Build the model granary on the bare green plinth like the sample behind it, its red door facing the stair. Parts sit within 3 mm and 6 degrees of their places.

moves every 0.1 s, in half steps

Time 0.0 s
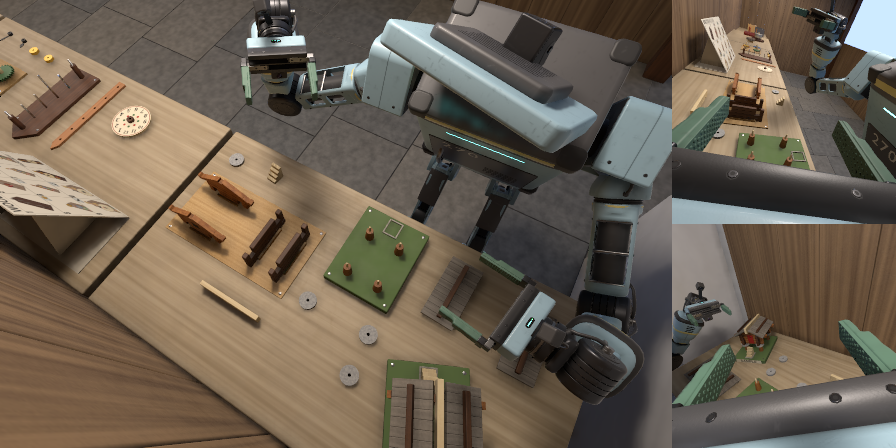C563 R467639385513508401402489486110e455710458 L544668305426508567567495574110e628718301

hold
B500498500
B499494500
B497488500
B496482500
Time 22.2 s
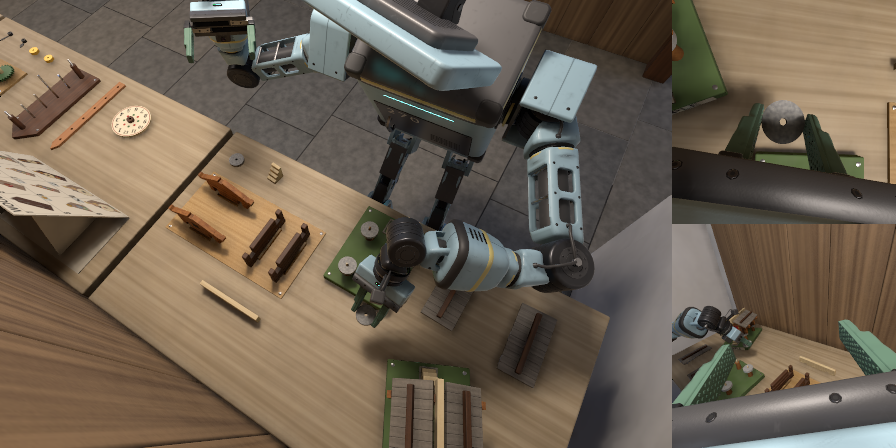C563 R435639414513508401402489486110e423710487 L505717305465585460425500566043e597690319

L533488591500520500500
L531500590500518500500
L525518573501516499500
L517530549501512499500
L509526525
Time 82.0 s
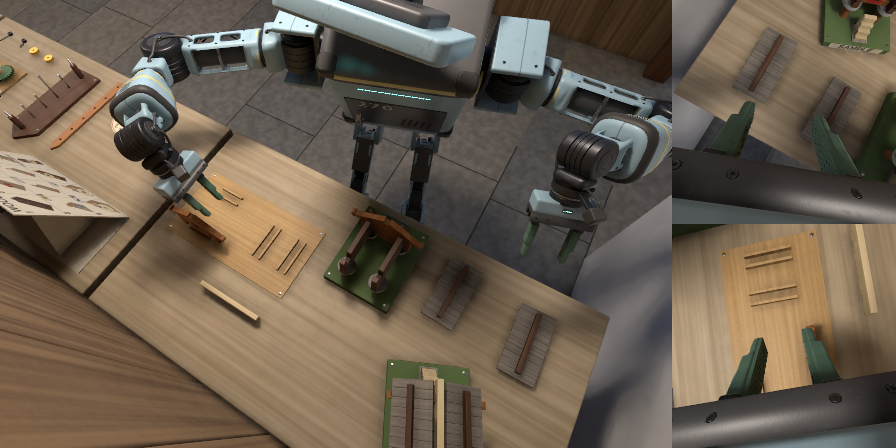C563 R413705366543586475450500413038e386673454 L593694326487584447403500524060e664675389

R404528504
R420530504500504500500
R438528502500504500500
R465516500
R488506500
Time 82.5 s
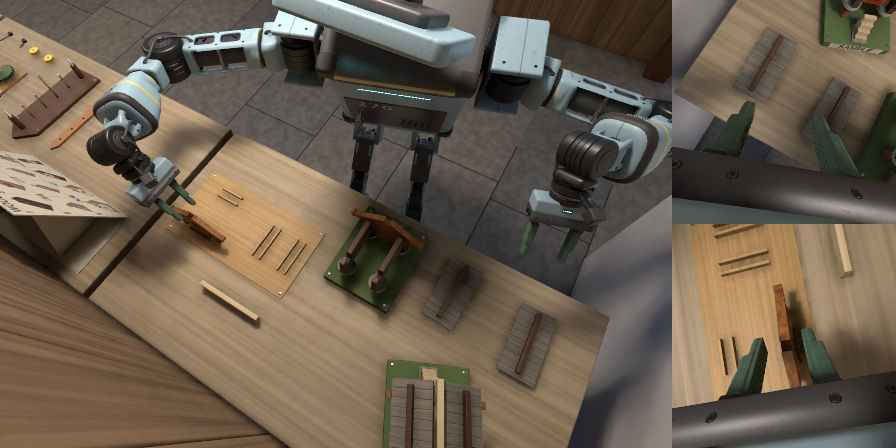C563 R397711367543586474448500415038e386674456 L593694326487584447403500524060e664675389

hold
hold
R503514501500504500500
R505530501498506501500
R507544500
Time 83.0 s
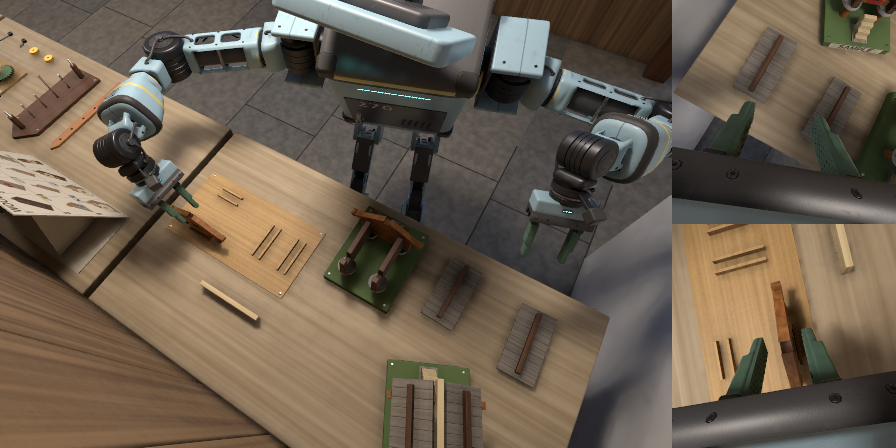C563 R398715367541587472445499416038e386675458 L593694326487584447403500524060e664675389

R508550498e499502503
R507544496
R505530497
R504522500
R502516499
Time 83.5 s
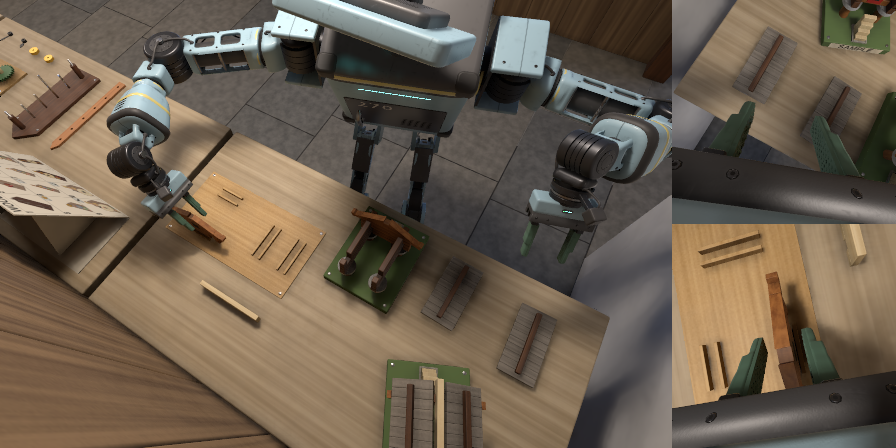C563 R399725366541587472445499416038e386676458 L593694326487584447403500524060e664675389

hold
hold
R500500500500500500469
hold
hold
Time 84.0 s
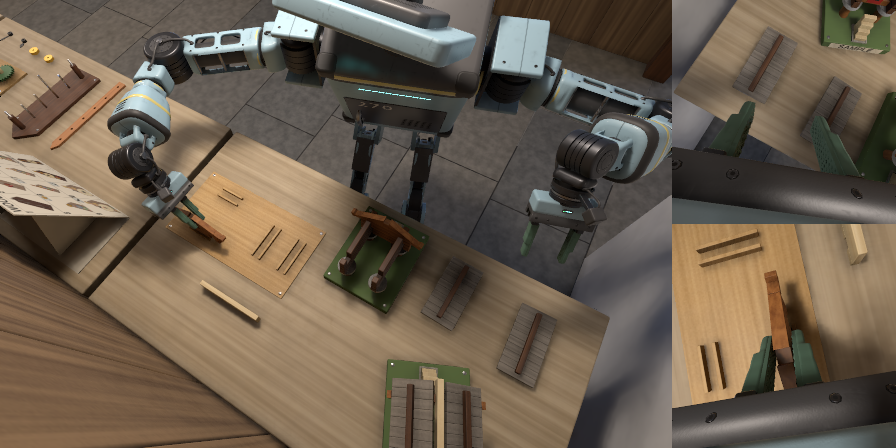C563 R399725366541587472445499416014e386676458 L593694326487584447403500524060e664675389

hold
hold
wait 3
R500474500
R503446498
R524426490
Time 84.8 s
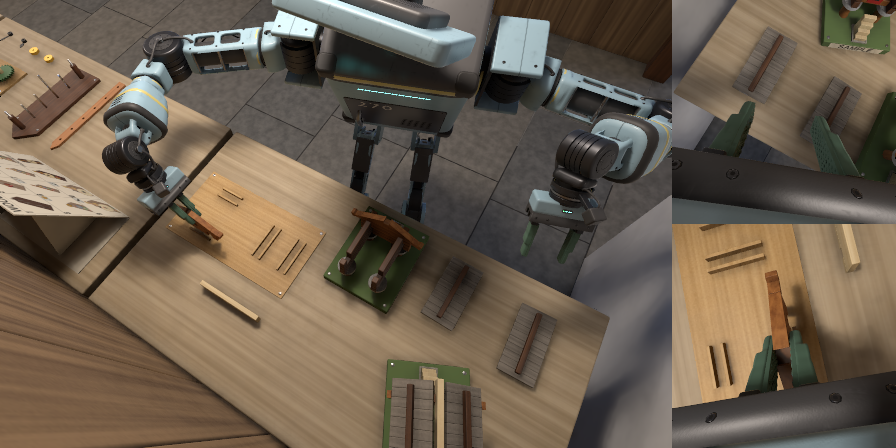C563 R400718366541587472445499416014e386675458 L593694326487584447403500524060e664675389

R548424483
R569432475
R581444472
R589454469e505484457
R592458467502498499500e508480451
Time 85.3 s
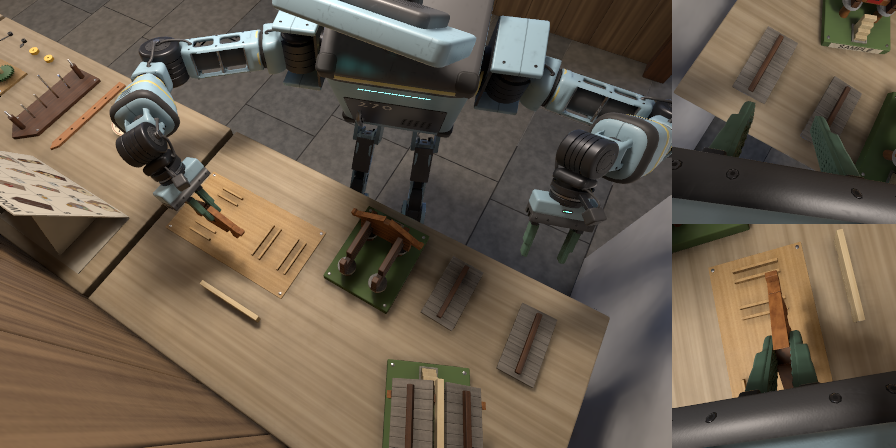C563 R420702358541587472445499416014e386672449 L593694326487584447403500524060e664675389

R592462467
R594468466
R594472466
R594472466
R596474465e524480436
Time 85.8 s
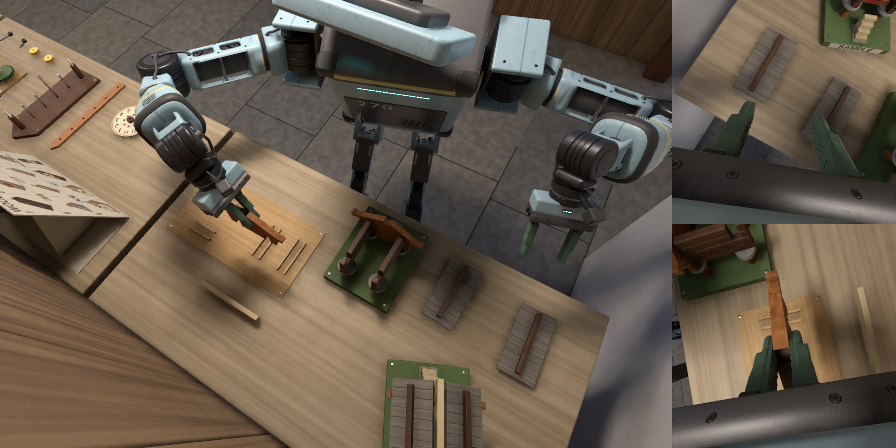C563 R446693349542587473446500416014e391668432 L593694326487584447403500524060e664675389

R596478465e531474432
R596478465
R596480465
R598486464
R598488464
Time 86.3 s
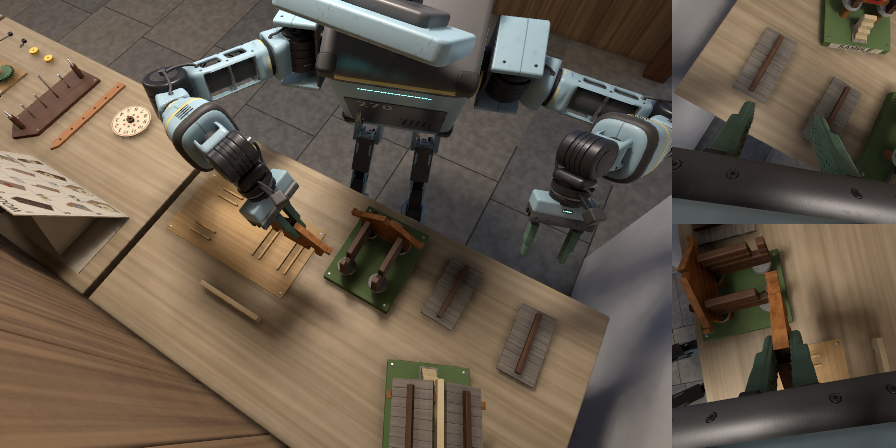C563 R472689339542587473446500416014e401662413 L593694326487584447403500524060e664675389

R599492466
R597496467500500500500e559484436
R598502464e566484439
R594510466e566490443
R581518472e556498457
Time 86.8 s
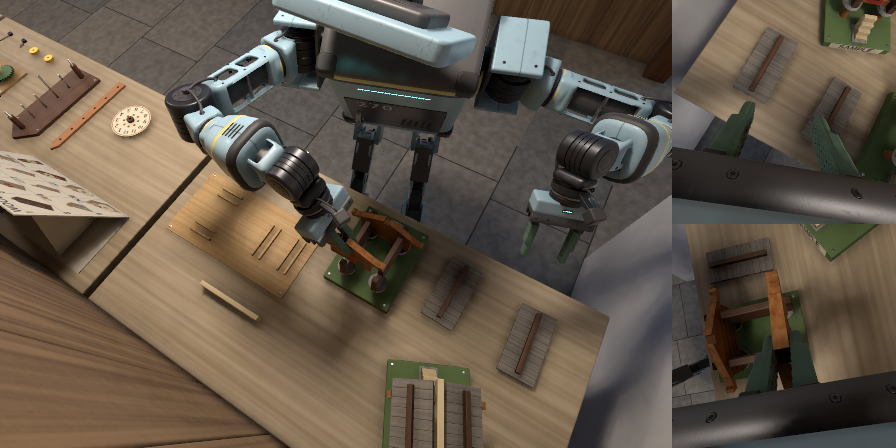C563 R498689330542587473446500416014e418659396 L593694326487584447403500524060e664675389

R560524480e545508466
R532516487e523504484
R510506497501498497500
hold
R498502501500500500500
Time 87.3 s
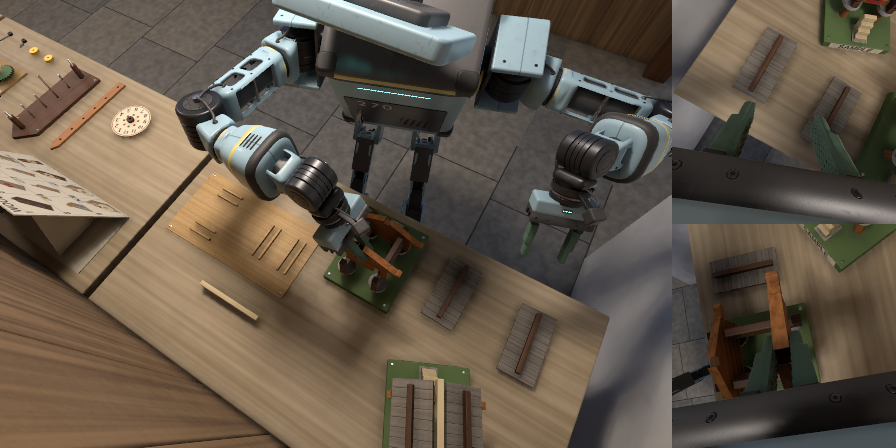C563 R504692327543587474447501415014e424660392 L593694326487584447403500524060e664675389

hold
hold
hold
R502502499
R506506499498502501500
R506508499
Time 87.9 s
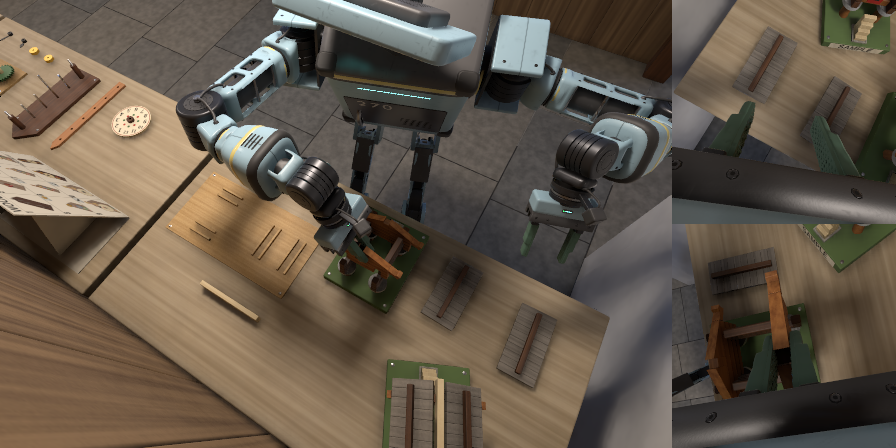C563 R505693327542587473446500416014e425660391 L593694326487584447403500524060e664675389

R504510500498500501500
R500512500
R500512500
R498510501
R500512500
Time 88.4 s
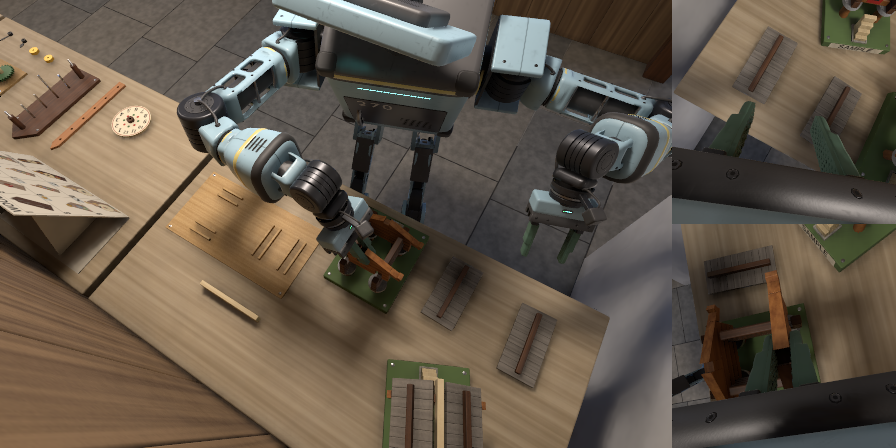C563 R505696327541587472446499416014e424661391 L593694326487584447403500524060e664675389

R500512500
R500512500
R500510500
R500510500
R500510500
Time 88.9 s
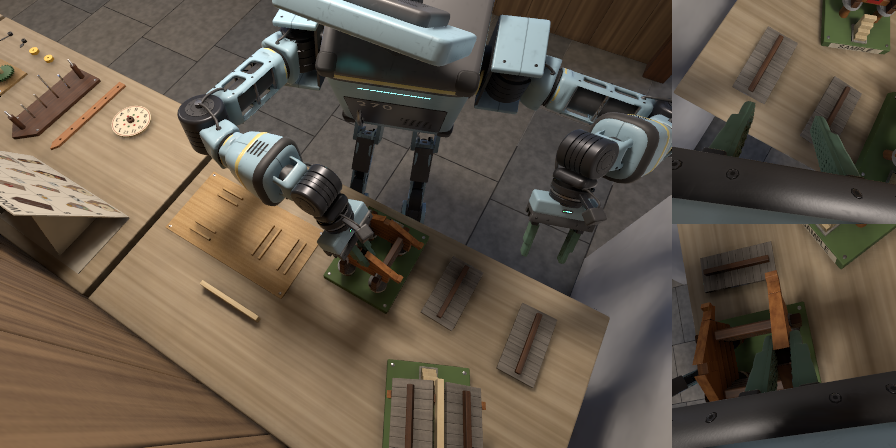C563 R505699327541587472446499416014e424662391 L593694326487584447403500524060e664675389

R500510500
R500510500
R498512501
R498512501
R500510500
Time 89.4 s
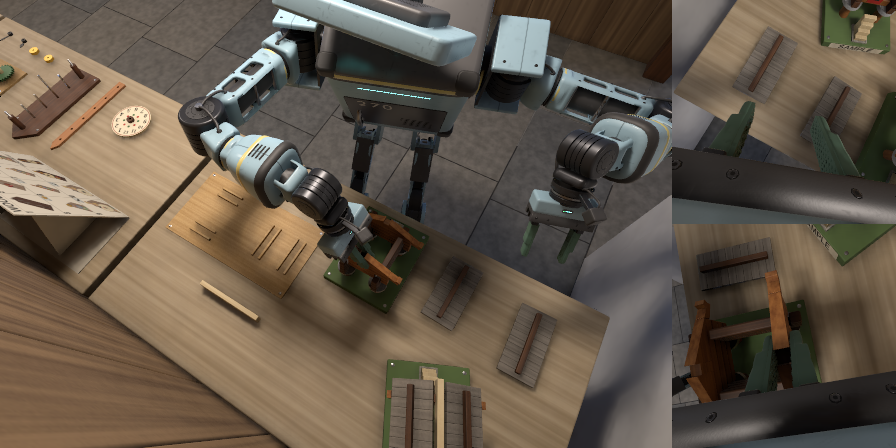C563 R505702327541587472446499416014e424664391 L593694326487584447403500524060e664675389

R500510500
R500512500
R500512500
R500510500
R500510500
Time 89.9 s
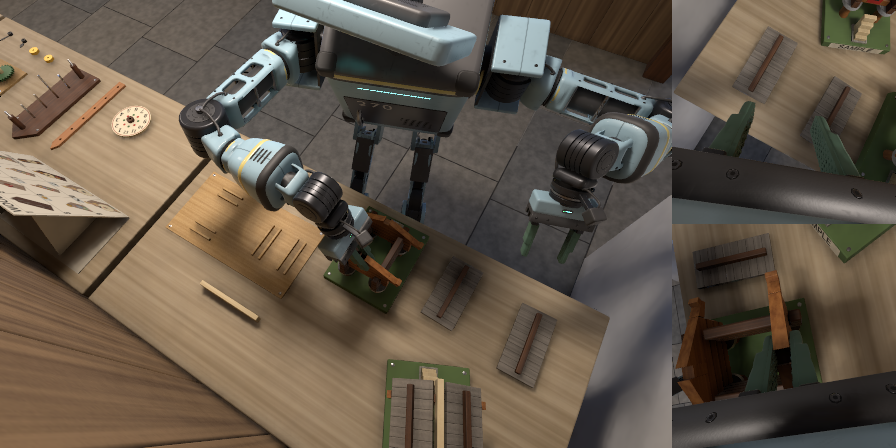C563 R505705327541587472446499416014e424666391 L593694326487584447403500524060e664675389

R500512500
R500512500
R500510500
R500510500
R500510500
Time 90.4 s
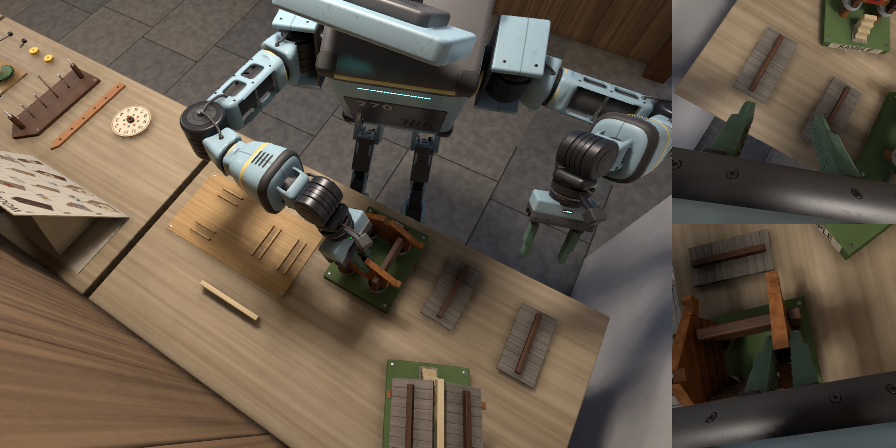C563 R505708327541587472446499416014e423667391 L593694326487584447403500524060e664675389

R500510500
R500508500
hold
hold
R500502500500500500516
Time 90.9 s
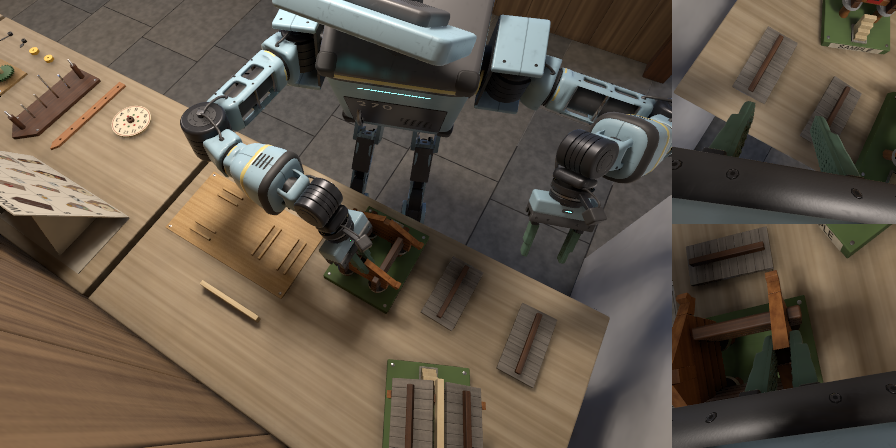C563 R505710327541587472446499416014e423668391 L593694326487584447403500524060e664675389

hold
hold
hold
hold
hold
R495470503
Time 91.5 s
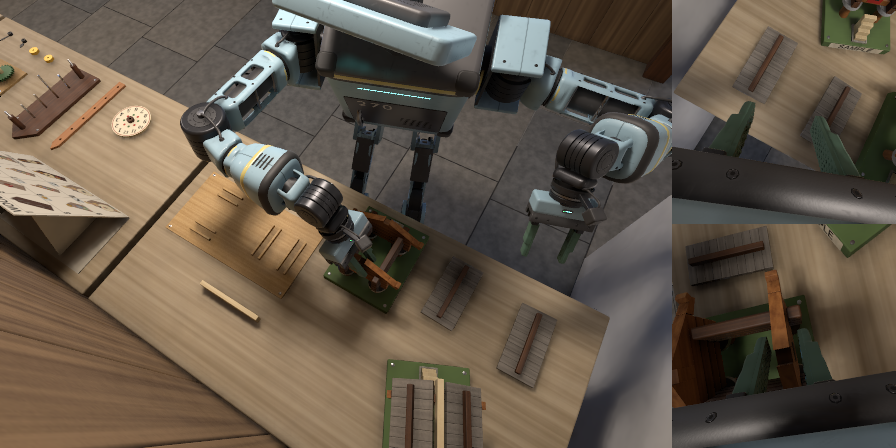C563 R505710327541587472446499416030e423668391 L593694326487584447403500524060e664675389

R490438506
R480416505
R465416505501500502506e489454513
R437436501502500503500
R411464496504500502500
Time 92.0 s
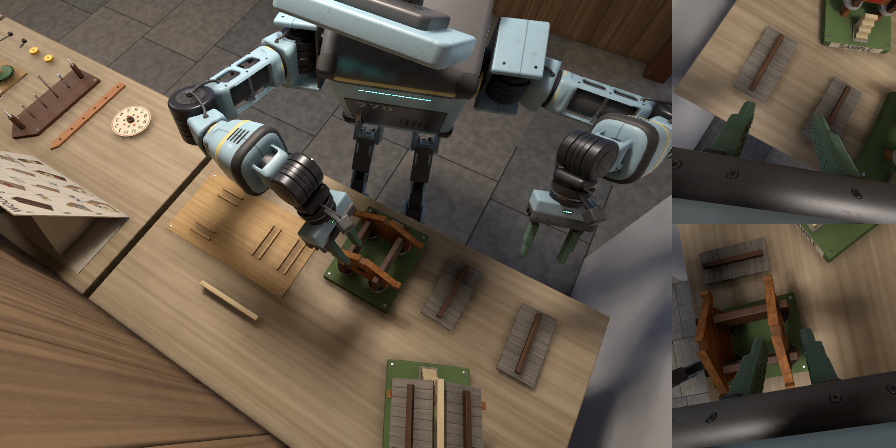C563 R494691328540587473446499416036e419659395 L593695326487584447403500524060e664676388

R399486491504500502500
R395502489502500503500
R396510491502500503500
R397514492502500503500
R398520490503500505500e473506528
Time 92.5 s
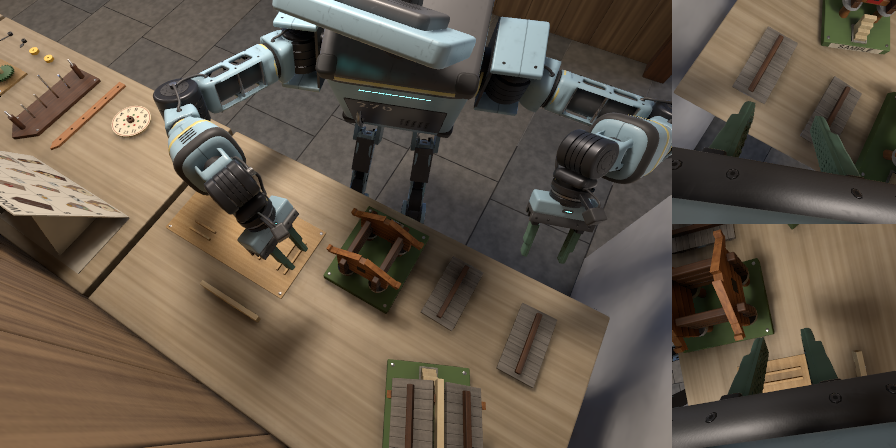C563 R466692326538589475446499416036e409662404 L593694326487584447403500524060e664675388

R399522489
R399524489502500503500
R398532490505500504500
R399528489
R401534488502500503500
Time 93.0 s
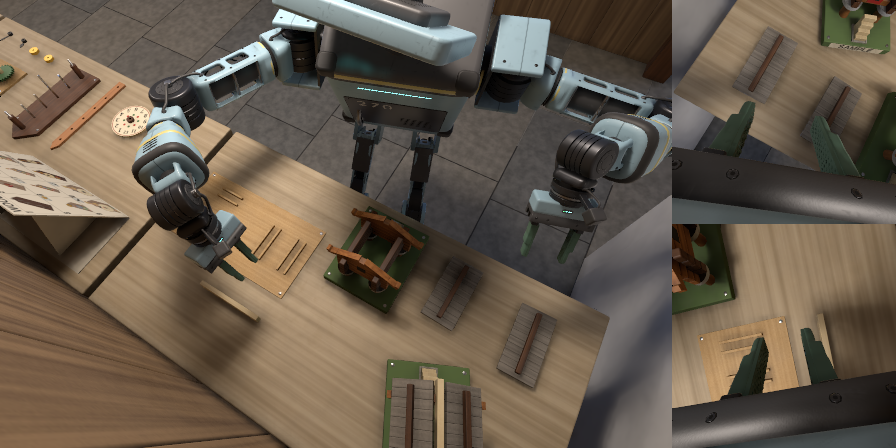C563 R438699323536591477446500416036e404666409 L593694326487584447403500524060e664674389

R401538488502500503500
R407540486502500503500
R423540488
R443536490502500503500
R468522494
